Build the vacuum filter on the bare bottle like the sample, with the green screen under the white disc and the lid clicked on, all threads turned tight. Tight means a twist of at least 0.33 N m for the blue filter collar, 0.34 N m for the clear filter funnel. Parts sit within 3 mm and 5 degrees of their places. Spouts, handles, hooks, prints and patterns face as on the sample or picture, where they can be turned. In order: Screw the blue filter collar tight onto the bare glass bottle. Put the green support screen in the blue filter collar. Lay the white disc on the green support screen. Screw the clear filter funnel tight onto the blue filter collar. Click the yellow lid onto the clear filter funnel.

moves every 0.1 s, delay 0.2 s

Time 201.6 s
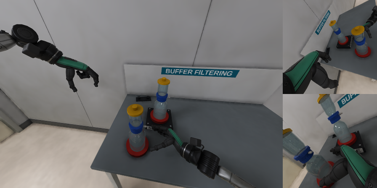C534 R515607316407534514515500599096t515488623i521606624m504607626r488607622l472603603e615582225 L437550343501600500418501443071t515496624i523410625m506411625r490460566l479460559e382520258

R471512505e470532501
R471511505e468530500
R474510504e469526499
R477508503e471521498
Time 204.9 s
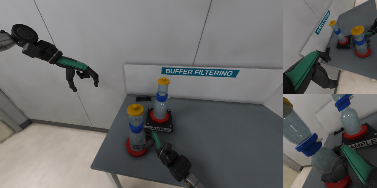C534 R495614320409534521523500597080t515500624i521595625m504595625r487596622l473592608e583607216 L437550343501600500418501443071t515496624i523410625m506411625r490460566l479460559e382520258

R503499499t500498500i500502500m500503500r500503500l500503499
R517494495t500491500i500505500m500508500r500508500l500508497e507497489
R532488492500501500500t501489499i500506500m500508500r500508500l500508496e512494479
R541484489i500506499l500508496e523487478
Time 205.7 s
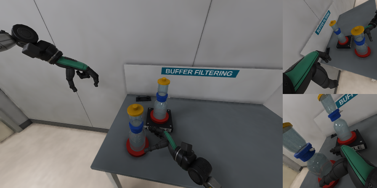C534 R514608315409535522524500597096t515488623i521605624m503606625r487607622l473602603e596599207 L437550343501600500418501443071t515496624i523410625m506411625r490460566l479460559e382520258

hold
hold
hold
hold
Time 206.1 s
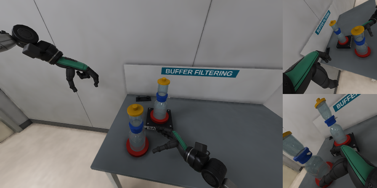C534 R518606314409534522523500597096t515488623i521606624m503606625r487607622l472604602e600596207 L437550343501600500418501443071t515496624i523410625m506411625r490460566l479460559e382520258

hold
R500501500
hold
R501500500
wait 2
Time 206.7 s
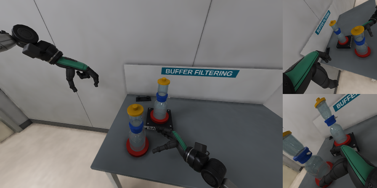C534 R518606314409534522523500597096t515488623i521606624m503606625r487607622l472604602e600596207 L437550343501600500418501443071t515496624i523410625m506411625r490460566l479460559e382520258

hold
hold
hold
hold
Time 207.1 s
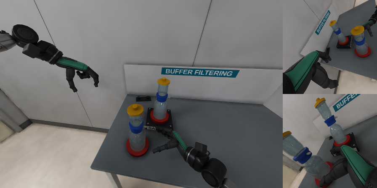C534 R518606314409534522523500597096t515488623i521606624m503606625r487607622l472604602e600596207 L437550343501600500418501443071t515496624i523410625m506411625r490460566l479460559e382520258

hold
hold
hold
hold
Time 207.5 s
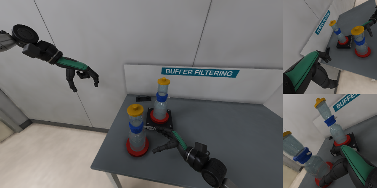C534 R518606314409534522523500597096t515488623i521606624m503606625r487607622l472604602e600596207 L437550343501600500418501443071t515496624i523410625m506411625r490460566l479460559e382520258

done
